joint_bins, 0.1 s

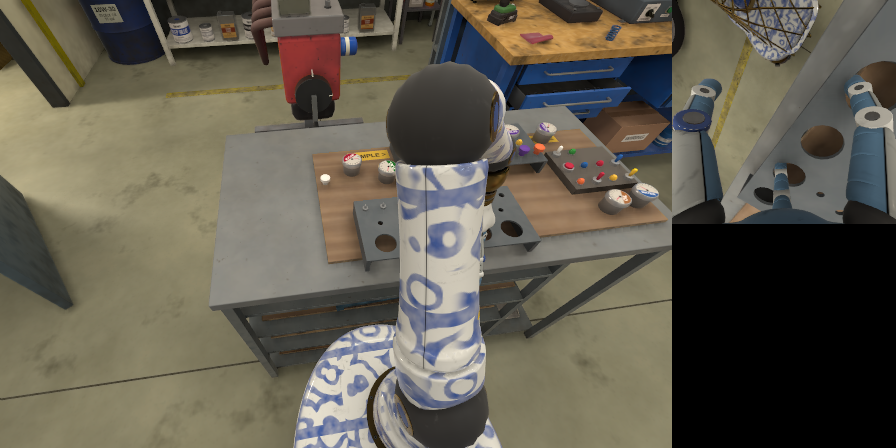R joints -12 29 -50 116 17 57 -47, 353 -191 931, -23 1 -97, 97 -1 -23, 142, tips 0 -82 147, 71 35 148, -70 35 148. Torso joints 526. Base. Camera 16 140 1542, 60 -9 -80, -14 -99 0

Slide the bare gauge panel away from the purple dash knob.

129 129 129 127 129 129 128 228 128 128 128 129 127 128 127 128 128 128 128 128 128
